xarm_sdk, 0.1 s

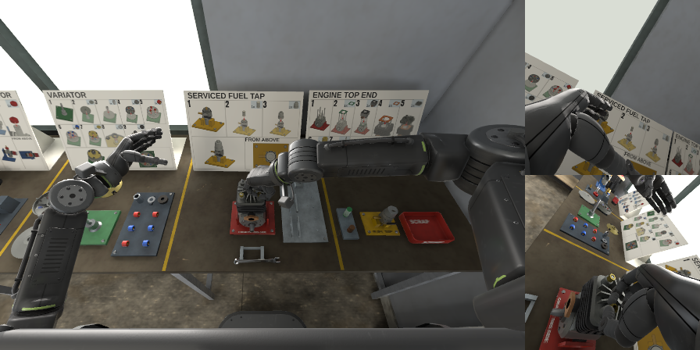R 428 10 184, 0 0 -100, 41 91 0, 0, tips 16 30 90, 17 47 93, 5 37 59, -8 34 54, -17 34 48. L 504 256 299, 38 -90 -22, -92 -35 -17, 81, tips 13 10 103, 18 -89 104, 3 -89 105, -11 -90 102, -24 -88 86. Base. Head 0 53. Camera 126 2 677, 60 0 -80, 0 -100 0
right.set_servo_cartesian([428.0, 10.4, 184.3, 179.9, -0.3, 155.5])
right.set_gripper_position(0)
right.move_thumb(16.3, 30.3, 90.5)
right.move_index(16.9, 47.3, 92.8)
right.move_middle(5.3, 37.2, 58.9)
right.move_ring(-7.8, 33.5, 53.6)
right.move_little(-17.3, 33.7, 47.9)
left.set_servo_cartesian([503.5, 255.9, 298.7, -142.7, -73.9, -105.6])
left.set_gripper_position(850)
left.move_thumb(12.6, 10.3, 103.3)
left.move_index(17.8, -89.0, 104.3)
left.move_middle(3.3, -89.5, 105.3)
left.move_ring(-10.6, -90.1, 102.1)
left.move_little(-23.6, -87.9, 85.7)
base.move(0.0, 0.0, 0.0)
head.move(-0.1, 52.8)

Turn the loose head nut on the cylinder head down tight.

right.set_servo_cartesian([430.1, 9.4, 183.9, 180.0, -0.2, 155.4])
right.move_thumb(17.3, 33.9, 87.9)
right.move_index(15.7, 43.9, 90.2)
right.move_middle(5.3, 37.2, 59.0)
right.move_ring(-7.8, 33.5, 52.8)
right.move_little(-17.1, 33.7, 47.9)
left.set_servo_cartesian([504.1, 255.9, 298.4, -142.7, -73.8, -105.6])
base.move(0.1, 0.0, 0.0)
